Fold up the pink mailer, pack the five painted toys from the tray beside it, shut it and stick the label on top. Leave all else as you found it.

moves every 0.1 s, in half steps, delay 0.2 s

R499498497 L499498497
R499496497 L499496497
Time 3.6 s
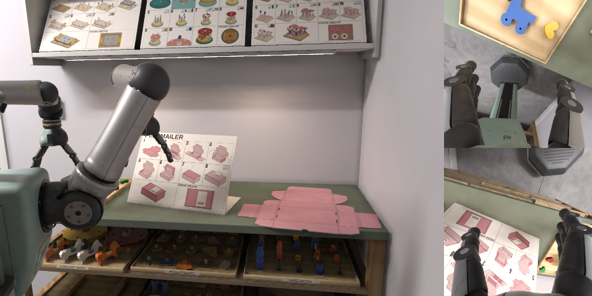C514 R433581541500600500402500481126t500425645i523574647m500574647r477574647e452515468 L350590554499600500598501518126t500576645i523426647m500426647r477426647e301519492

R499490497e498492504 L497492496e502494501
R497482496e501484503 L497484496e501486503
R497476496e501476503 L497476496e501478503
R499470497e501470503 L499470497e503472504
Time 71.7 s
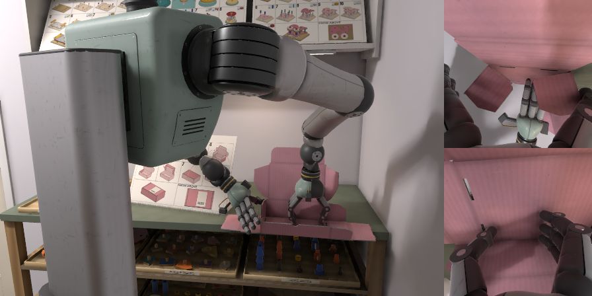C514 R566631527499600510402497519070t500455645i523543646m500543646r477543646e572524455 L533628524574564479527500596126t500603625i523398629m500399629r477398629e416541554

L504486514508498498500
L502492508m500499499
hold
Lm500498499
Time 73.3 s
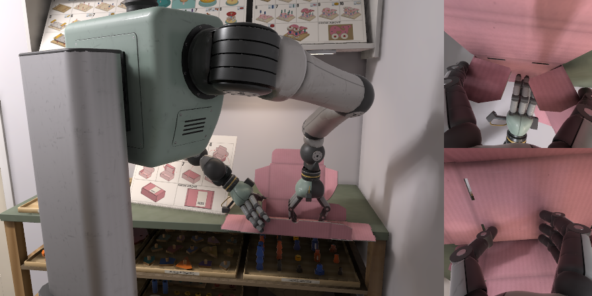C514 R566631527499600510402497519070t500456645i523543647m500543646r477543646e572524455 L534626527575564483522501598126t500602625i523418643m500399630r477402631e416541554

Rt500498501 Lt500474516i500517506m500513509r500515509
Li500517506
Lt500480510i500521507m500512506r500511505
Lt500481509i500525508m500515505r500515506
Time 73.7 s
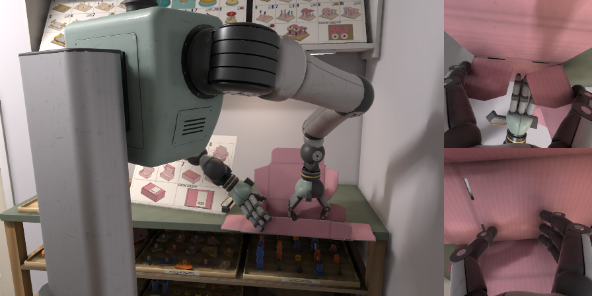C514 R566631527499600510402497519070t500455645i523543647m500543646r477543646e572524455 L534626528575564483522500598126t500585636i523423644m500412638r477417640e416540554

Rt500499500 Lt500483508i500526508m500513505r500513506
Lt500482508i500528506m500512505r500513506
Lt500480508i500533503m500512506r500515506
Li500534503m500511505r500517506
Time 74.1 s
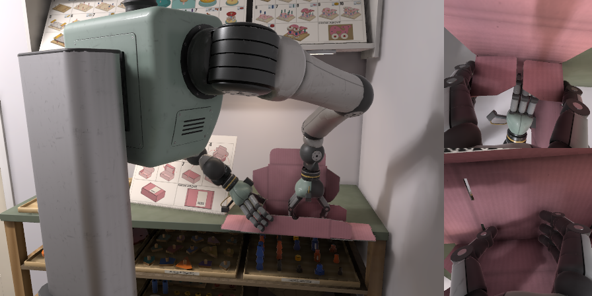C514 R566631527499600510402497519070t500455646i523542647m500543646r477543646e572524455 L534626527575564483522501598126t500575642i523428647m500426644r477427645e415540554

Rt500499499i500506500 Li500534502
Lt500480507i500533503m500511504r500516505
R498506492t500496499i500510500m500503500r500503500 Lt500483505i500525503m500509503r500515504
R498488492t500495500i500510501 Lt500489504i500521503m500506502r500511503
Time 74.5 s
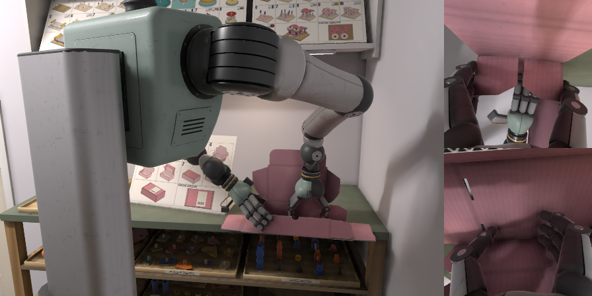C514 R566631527499600510402497520070t500455645i523542646m500543646r477543646e571524455 L534625527575563482522501598126t500578642i523430646m500428646r477429647e415540554

R498456492i500510500 Lt500494503i500517503m500502501r500506503
R499416490t500499500i500501500e524448482 Lt500497502i500512502m500497499r500502501
R496404479501494498500t500501500i500496500e528440479 Lt500498501i500510502m500494498r500499500
R492418465500482500500i500494500e529448470 Lt500499501i500508501m500493497r500498499
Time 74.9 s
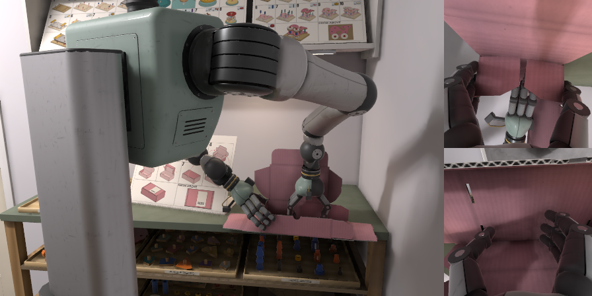C514 R566625526500600510402498519077t500451645i523552647m500545646r477545646e575518452 L535626528575563482522500597126t500581641i523432646m500429646r477430647e416540554

R489444455498468499500 Lt500499501i500507502r500496499
R487468446498456499500 Lt500499501i500506502m500496499
R485484443498450499500 L498500492500494500500t500499501i500505501r500497499
R485490438500446500500 L499496481500484500500t500496502i500508502m500501501r500501500
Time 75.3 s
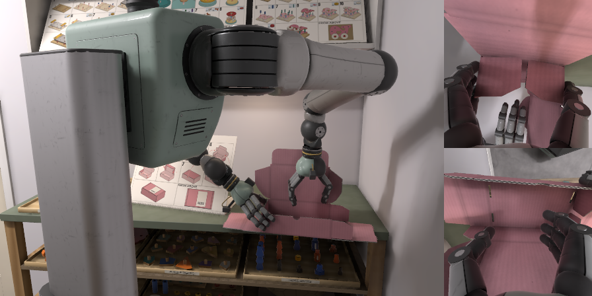C514 R564609517499600510400499497076t500452645i523547647m500546646r477545646e582509444 L535626528575564483522500598126t500584640i523433646m500422644r477426646e416541554

R485492443500446500500 L495494476502480501500t500490505i500512502m500506502r500506502
R484494447498446499500 L485494478502480501500t500483507i500516503m500510503r500510503
R486496457498446499500 L468498484500482500500t500476509i500522503m500513504r500515504
R486500464498446499500e506482490 L449500492501482498500i500522503
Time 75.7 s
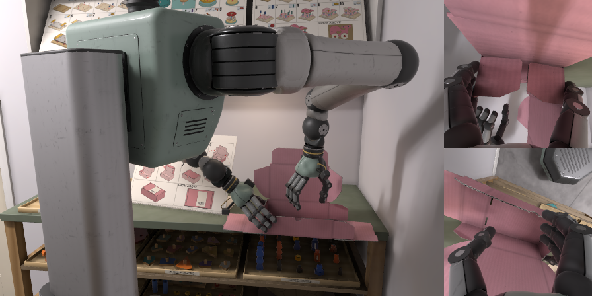C514 R561608505496600508410500457076t500452645i523547647m500546646r477545646e586505435 L533625524576564493509500600126t500582641i523434646m500426645r477429647e414543553

R487500470498446499500 L441500498501488498500t500475509i500529501m500513505r500518503
R487500470500448500500 L439498502500494500500t500481507i500523501m500508503r500514502
R487504467500448500500 L441500505t500485507i500518502m500503502r500509502e455484502
R488504468500446500500 L442500508t500487506i500515501m500499500r500504501
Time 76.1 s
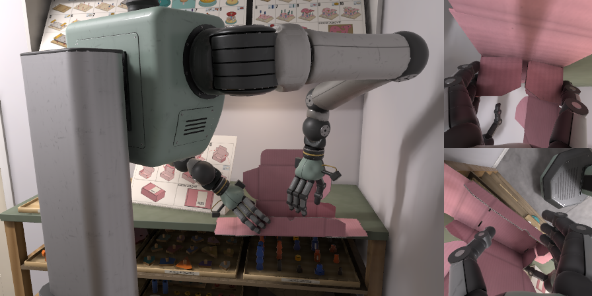C514 R559608498494600506431500427076t500452645i523547647m500546646r477545646e588502432 L523625523577564500500500600126t500582641i523436646m500433648r477433648e403543552

R490502469498446499500 L441500510t500488506i500513502m500498500r500502501
R487502470498446499500 L440500507t500489505i500512501r500501500
R486502469498446499500 L440500507t500491505i500511502r500501500
R487502467501446498500 L442498508t500491504i500511501r500501500
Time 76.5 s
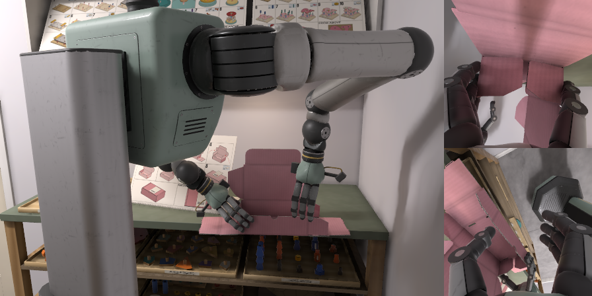C514 R556609491493600502471500404076t500452645i523547647m500546646r477545646e588501430 L509625526577564500500500600126t500583641i523435646m500430648r477432647e392540551

R491500476501460498500 L443498506m500501500
R495500488500482500500 L443498506t500492504i500511501m500501500
L442500508i500511502m500500499r500501500
R501500498 L442504508i500510502m500499500
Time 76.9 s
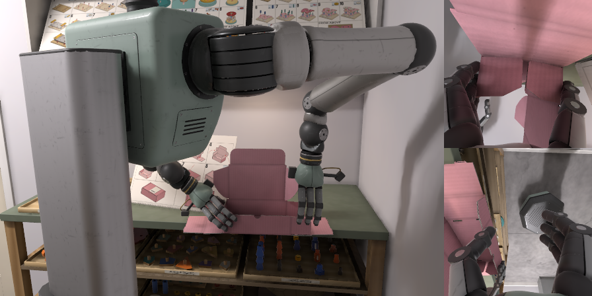C514 R554609486493600500499500400076t500452645i523547647m500546646r477545646e589499429 L498625527577564500500500600126t500583641i523435645m500429648r477431647e381535549

L456504505
L481500501m500499500
Lt500493503r500501500
L501500498i500510502
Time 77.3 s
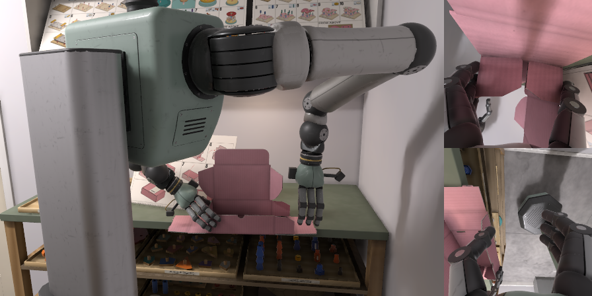C514 R554609486493600500500500400076t500452645i523547647m500546646r477545646e589500429 L487626529577564500500500600126t500583641i523434645m500428647r477430646e374532547

hold
hold
hold
R499500497
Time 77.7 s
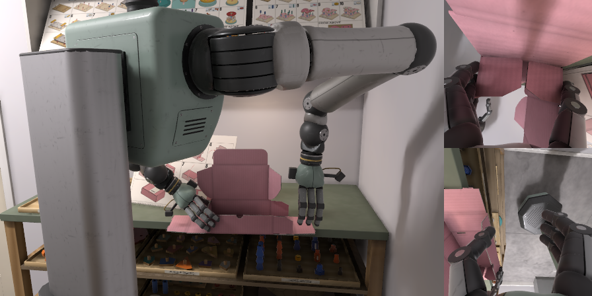C514 R554609486493600500499500400076t500452645i523547647m500546646r477545646e589500429 L487626529577564500500500600126t500582641i523434645m500428647r477430646e374532547

R500500496
hold
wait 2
R480498519500522500500t500503500i500497500m500497500r500497500e490500525
R462496538500542500500i500498500 Le506496506
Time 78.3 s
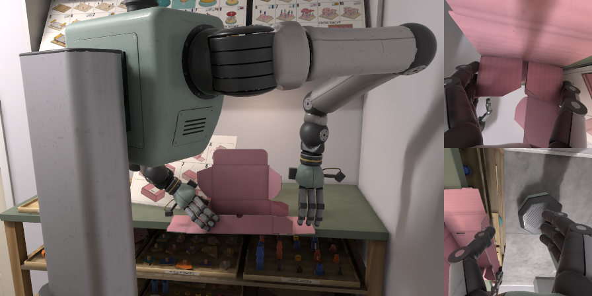C514 R554609486493600500499500400076t500452645i523547647m500546646r477545646e589500429 L487626529577564500500500600126t500582641i523434645m500428647r477430646e374532547

R453496545502548501500t500513500i500493500m500492500r500492500 L498498499
R452496546502552501500t500501500i500498500m500499500r500499500
R455498541502550501500t500499500
R454496543503550499500
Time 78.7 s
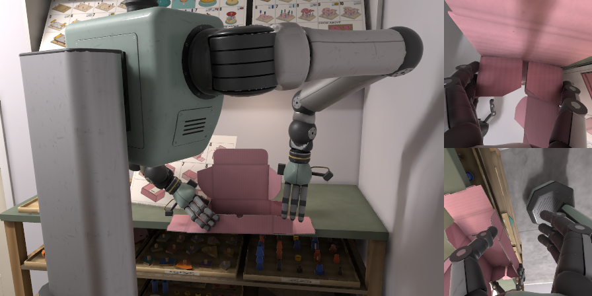C514 R545609496493600503465500406064t500459645i523542647m500540646r477540646e585502438 L487626529577564500500500600126t500582641i523434645m500428647r477430646e374532547

R454496543503552499500t500498500
R456498544502552501500
R461500544501550503500
R464500542501550503500
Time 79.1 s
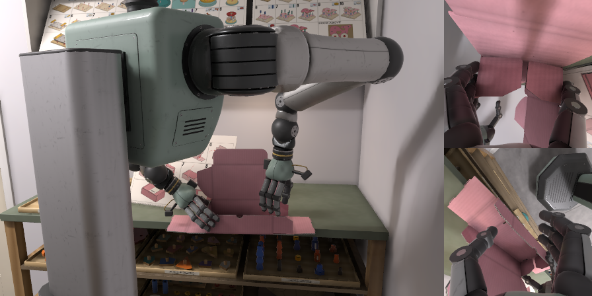C514 R535608506495600507432501427069t500456645i523543647m500542646r477542646e580506447 L487626529577564500500500600126t500582641i523434645m500428647r477430646e374532547

R470502540502550501500
R473504540503550502500
R474504541502550504500
R474504541502550504500
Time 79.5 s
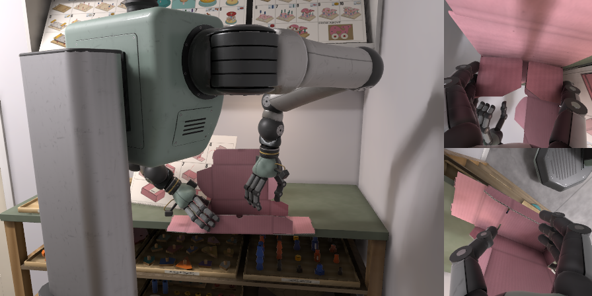C514 R528609516496599509409500457069t500456645i523543647m500543646r477542646e574510455 L487626529577564500500500600126t500582641i523434645m500428647r477430646e374532547

R473504542502550504500e466516536
R474508541502548504500e464518535
R479526541502540501500e463524532
R483548537502528501500
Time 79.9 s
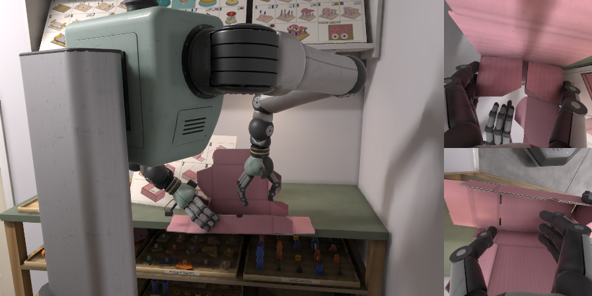C514 R523611526497599512400498494069t500456645i523543647m500543646r477542646e567514462 L487626529577564500500500600126t500582641i523434645m500428647r477430646e375532547

R490564533501514498500
R497574526
R498564515
R500548504
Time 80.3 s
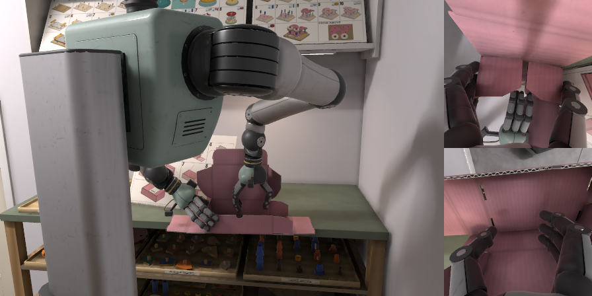C514 R520624534499599512400498508069t500456645i523543647m500543646r477542646e558523468 L487626529577564500500500600126t500583641i523434645m500428647r477430646e374532547

R502530501
R501522498
R502516497
R502516497
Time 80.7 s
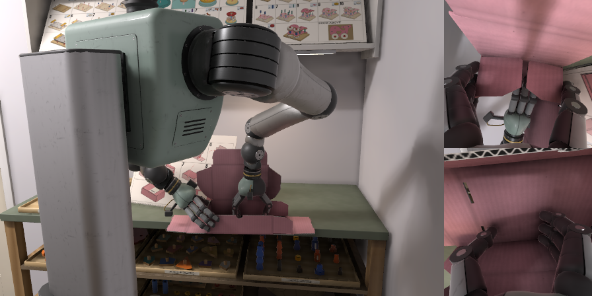C514 R520631535499599512400498507069t500456645i523542646m500543646r477542646e555527469 L487626529577564500500500600126t500583641i523434645m500428647r477430646e375532547

hold
Ri500501502
Lt500495503i500507502m500499500
Lt500498501i500502500m500499500r500501500
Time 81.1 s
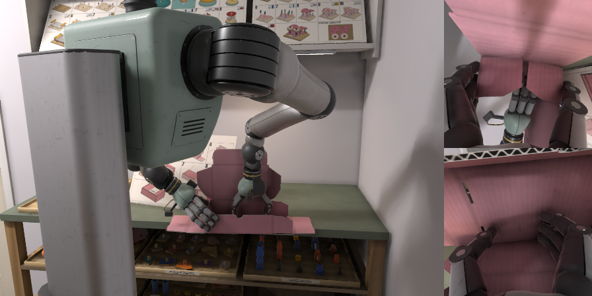C514 R520631535499599512400498507070t500455645i523542645m500543646r477542646e555527469 L487626529577564500500500600126t500583641i523434645m500428647r477430646e375532547

Rt500500501 Lt500500501i500499500r500499500
Ri500502503 Lt500500499
Li500499500m500499500r500498500
Lt500499500i500499500m500499499
Ri500503502 Lt500501499i500497500m500497498r500497500
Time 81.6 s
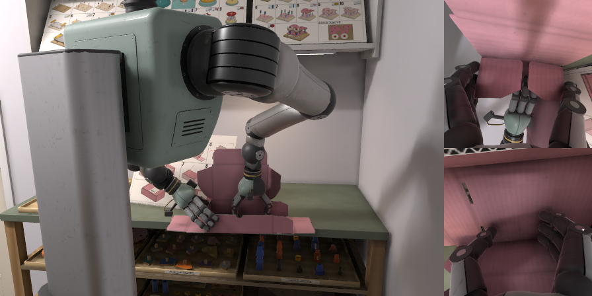C514 R520631535498599511400497507070t500455645i523542646m500543646r477542646e555527469 L487626529577564500500500600126t500586639i523432645m500425647r477428646e374532547

Lt500502499i500493501m500493496r500492498
Lt500503497i500488498m500489493r500489495
Ri500503502 Lt500501498i500488496m500492495r500490495
Ri500504502 Lt500499500i500493497m500497498r500493496
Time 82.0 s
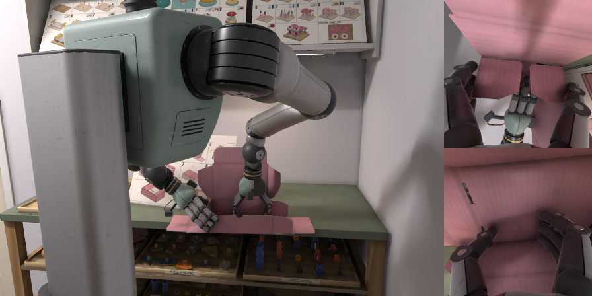C514 R520631535498599511400497507069t500456645i523542646m500543646r477542646e555527469 L487626529577564500500500600126t500590636i523423644m500418642r477418642e375532547

Lt500497501
Lt500498501i500501501r500504502
Lt500488506i500507503m500507503r500511505
Ri500504502 Lt500477511i500514505m500513506r500517507
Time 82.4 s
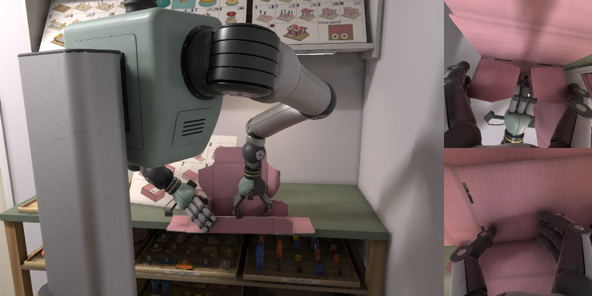C514 R520631535498599511400497507069t500456645i523542647m500543646r477542646e555527469 L487626529577564500500500600126t500590635i523419642m500416640r477415641e375532547

Lt500469513i500517506m500516507r500518507
Ri500505502 Lm500513504
L508502498500506500500t500475509i500512505m500513505r500514506
L515502497500512500500t500484507i500508504m500506503r500506503
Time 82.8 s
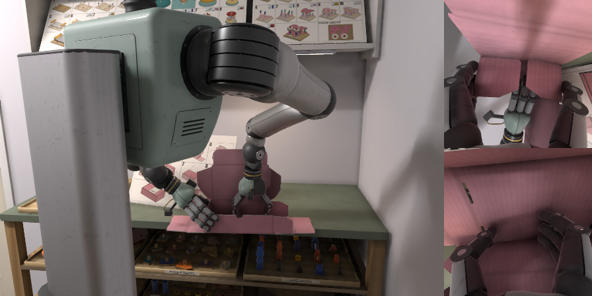C514 R520631535498599511400497507069t500455645i523542647m500543646r477542646e555527469 L487626530577564501499499600126t500578642i523431647m500430646r477429646e374532547

Rt500500499 L519500499500516500500t500492504i500504502m500501502r500501501
L521500503500516500500t500495503i500503501m500500501r500499500
Ri500507501 Lt500497501i500502500r500497499
L514500499500506500500t500499501m500502501
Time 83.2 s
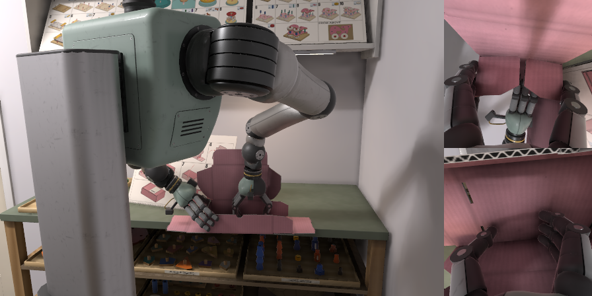C514 R520631535497599511400496507070t500455645i523540647m500543646r477542646e555527469 L488626531577564495507500600126t500581642i523430648m500427647r477428647e375531548

Lt500499501i500501501m500501501
Rt500500501i500509502 Lt500499501i500499500m500499500r500502501
Rt500499501i500509502 Lt500496502r500503501
Ri500510502 Lt500487506i500504501m500506502r500508503
